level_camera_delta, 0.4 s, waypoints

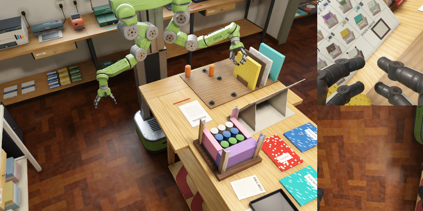R -477 1264 1322, -11 99 -8, 91 14 40, 126, tips 18 -74 147, 18 74 147, -18 74 147, -18 -74 147. L 501 982 1379, 9 56 -82, -84 48 24, 14, tips 19 16 145, 18 -14 145, -18 -15 145, -18 14 145. Base. Camera 2070, -4 70 71, 100 6 0

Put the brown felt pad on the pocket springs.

R500500500t500500500i500500500m500500500r500500500 L506466593476482512498t500499500i500502500m500502500r500498500 B500500500
